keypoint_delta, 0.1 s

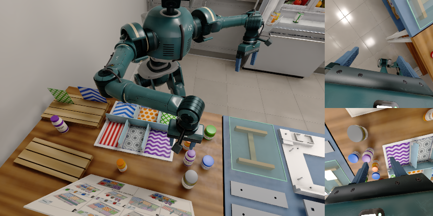R 89 548 264, 0 100 -1, -98 0 20, 62. L 467 526 720, 15 95 -26, -86 0 -51, 110. Base. Camera 710, 3 78 62, 100 -3 0

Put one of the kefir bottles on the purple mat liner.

R500500500 L500500500 B520523501
